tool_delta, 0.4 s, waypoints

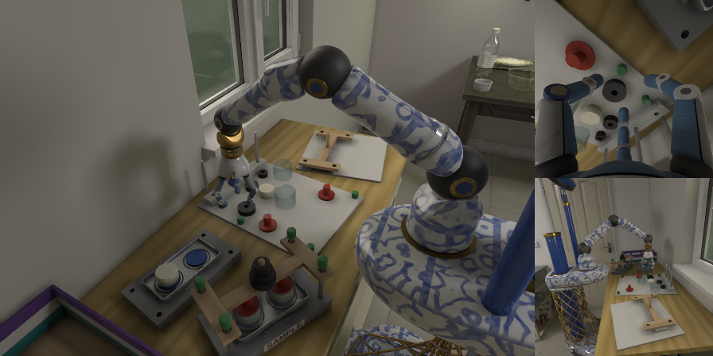R -122 642 814, -1 100 -3, -89 1 46, 65, tips 0 -41 147, 35 21 147, -35 20 147. Base. Camera 744, -3 58 82, 100 5 0

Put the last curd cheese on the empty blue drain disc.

R351483524502503458501t500500500i500500500m499500500 B500500500
